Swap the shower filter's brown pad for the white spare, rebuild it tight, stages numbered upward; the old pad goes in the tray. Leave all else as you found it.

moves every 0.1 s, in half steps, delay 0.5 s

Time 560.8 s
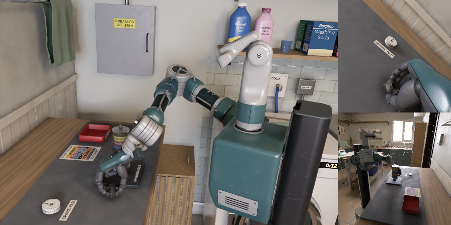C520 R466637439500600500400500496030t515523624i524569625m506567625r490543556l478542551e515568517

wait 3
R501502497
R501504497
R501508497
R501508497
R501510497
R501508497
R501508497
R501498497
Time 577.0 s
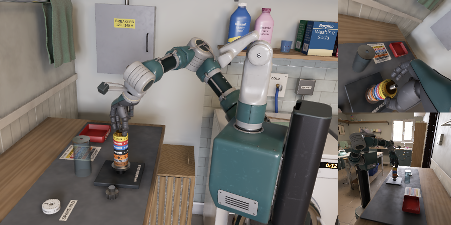C520 R468599469500600499447501585048t515515624i524578625m506578625r490541566l479539559e530542515

R501496497m500496500
Rt500499500i500494500m500495500
R502498495i500495500m500496500
Ri500495500m500496500
R501502497i500494500m500495500
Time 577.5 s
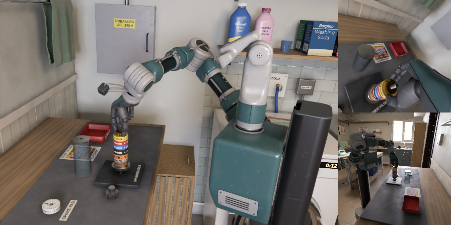C520 R468599469500600499447501585038t515521624i523573626m506574625r490540566l478539559e530543515

Ri500499500m500495500
R501502497502498499500m500498500
R502500495502486499500t500508499i499495499m500498499
R502500495500470500500t501519496i498490497m500493497r500501498l501501498
R503500497498456501500t502529492i498484495m499488495r500500497e526512537
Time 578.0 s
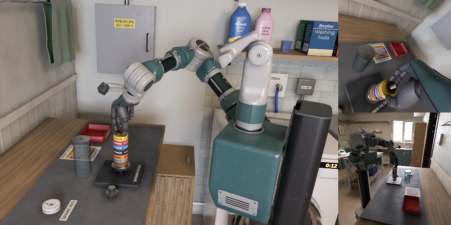C520 R468599469500600499447501585032t515519624i524566626m506567625r490540566l478539559e530542514

R501500497499446503500t502527491i498483494m499487494l501501497
R501498497501440502500t502528491i497481494m499485494r500500497
R501500497500440500500r500500497l500500498
R501500497500440500500r500500497l500500498
R504500498501442502500t501528490r500500497l500500498e531536543
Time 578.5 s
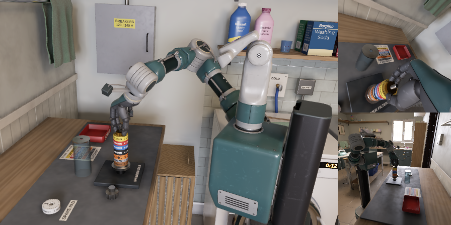C520 R468600469501600500436500577024t516525624i524564626m506564625r490540565l479539558e531543517

R504500498499450503500
R504500498500460500500i498482493r500501497l500501498
R504500498500476500500
hold
R504506498t501524492i497483494m500485494r499501499l500501498
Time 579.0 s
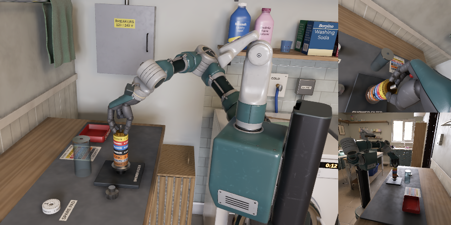C520 R468599469500600500404500530022t516526624i523563626m505563625r490540560l479540555e540552530

Rt502525491i497485495
R501500497500500500500
Rt502525490m500484493r500501499
hold
hold
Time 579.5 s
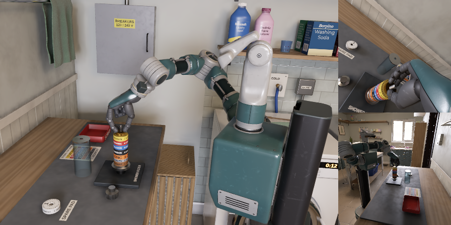C520 R468598469499600500401499511014t516532623i524559625m505562625r490541557l479541553e543555533

R501500497500500500500
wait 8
Rt501522491i497489495m500488493r500501500
Rt500506498i499504500m501502498r500499502l500500502
Rt499484501i500521501m501519500r500498506l501498506
Rt499475501i501525501m501526500
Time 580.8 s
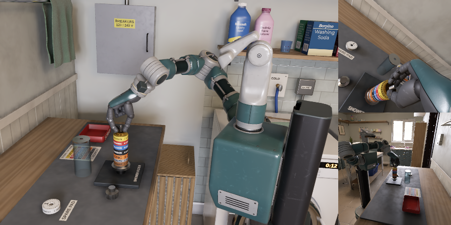C520 R468598469499600499401499511013t517531624i525557625m505561626r490542556l478542551e543556534

Rt499471501i502528500m500523501l500499503
Rt499483500i499515499r500500502l500500502
Rt500495500i498506499m500503500r500500502l500500502
Rr500500502
R495500498t500502500r500500502l500500502
R480506500501502497500r500500502
R470508502r500500502
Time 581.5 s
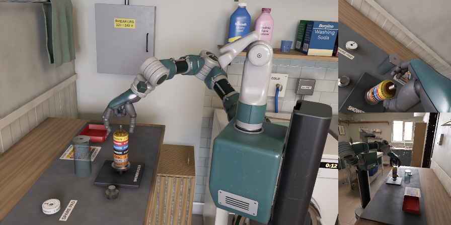C520 R468598469499600499401499511067t515505624i525587626m506587625r490540562l478540556e543556534

R468504502l501499501
R476500506
R486500512
R486500519t499507500
R482500518t499509501
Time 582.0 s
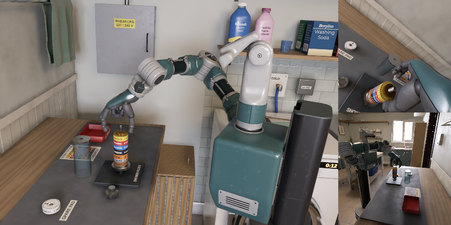C520 R465599469500600500401500511067t515506624i523587625m506587625r490540565l478540559e542556533

R479500511t500511501
R475500502t502511501
R477500492t503511500
R480500482t505508500
R486498478
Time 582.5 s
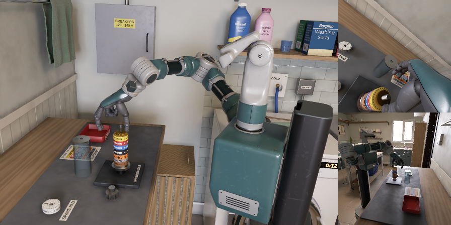C520 R460599473501600500401501511073t514500624i523587625m506587625r490540566l479539560e539557533

R492498475t503499500
R501498476t500495500e491490489
R508498477t499494500
R517498478t499494500
R524500484t499492500
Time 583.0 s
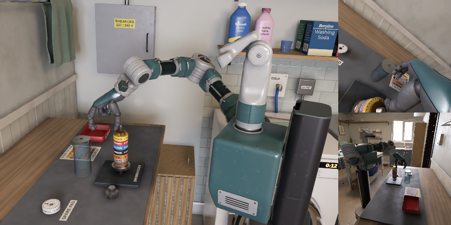C520 R454599473501600500401501511060t514513624i523587625m506587625r490540566l479539560e536558531

R528502490t500489500
R530502500t500485500
R530504509t497481500
R523504519t492481499
R513504525t490487499
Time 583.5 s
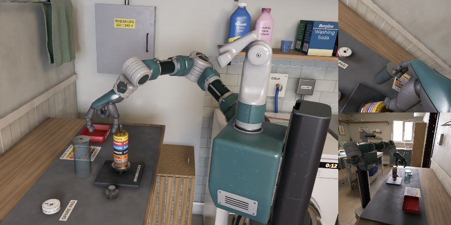C520 R455599467500600500401500511057t515516624i523587625m506587625r490540566l479539560e534556529

R503504527t490495499
R494502522t495500500
R486498514t499505500
R482498508t503508501
R477498501t504508501
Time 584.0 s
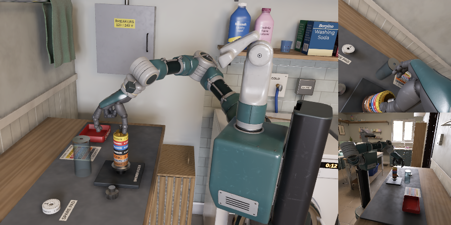C520 R461599469500600500401500512074t518499624i523587625m506587625r490540566l479539560e537556531

R475500493t504508501
R479500485t505507501e484496487
R484500478t506507501e485492485
R491500473t507506500
R500500470t507502500
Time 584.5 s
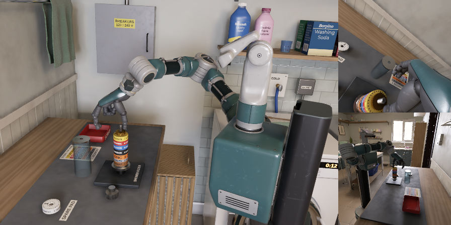C520 R458599474500600500401500511072t511501624i523587625m506587625r490540566l479539560e539558533

R510500472t507499500
R517500478t502497500
R522500486t500495500
R527500491t499492500
R530500498t497489500
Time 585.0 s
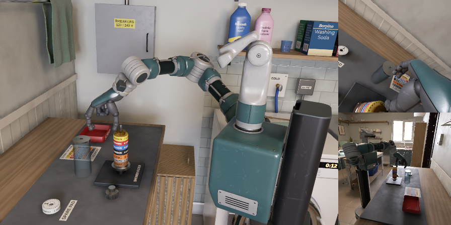C520 R453599471500600500401501511062t514511624i523587625m506587625r490540566l479539560e535557530

R527502508t494487500
R521502519t492488500
R511502526t490490499
R503502527t489495499
R493502525t490501499
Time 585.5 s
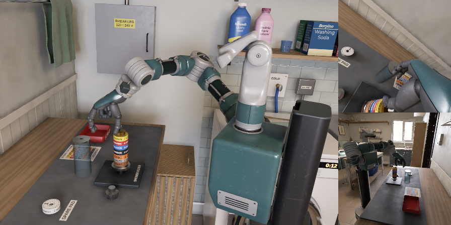C520 R458599466500600500401500512060t522513624i523587625m506587625r490540566l479539560e535556529

R485502517t494504500
R480500508t498505500
R478498500t503505501e491498495
R478498494t505505501
R479498487t507504501
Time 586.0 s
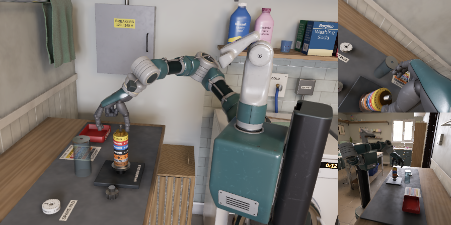C520 R461599472500600500401500512074t513498624i523587625m506587625r490540566l479539560e539557532

R485502480t507503501
R491502473t507503501
R500500470t508501501
R509500470t509498500
R518500475
